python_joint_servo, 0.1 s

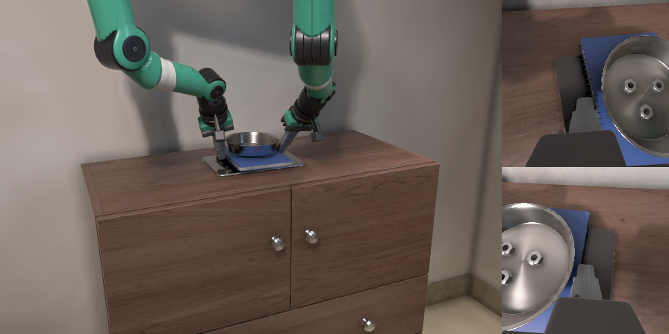R joints 12 3 64 40 -46 -58, 377 -167 852, 52 36 -78, 43 -89 -12, 0. L joints -45 3 71 -26 -51 74, 315 -2 856, 53 -5 -85, 22 -96 20, 0. Torso joints 465. Base. Camera -960 -80 1233, 95 0 -31, -1 -100 -2
right.servo_j([0.212, 0.060, 1.123, 0.691, -0.802, -1.018])
right.gripper.move(0.000)
left.servo_j([-0.792, 0.050, 1.236, -0.454, -0.886, 1.291])
left.gripper.move(0.000)
torso.move(0.465)
base.move(0.000, 0.000, 0.000)

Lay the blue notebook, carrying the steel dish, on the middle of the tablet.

right.servo_j([0.226, 0.081, 1.057, 0.732, -0.795, -1.073])
left.servo_j([-0.797, 0.082, 1.165, -0.467, -0.822, 1.322])
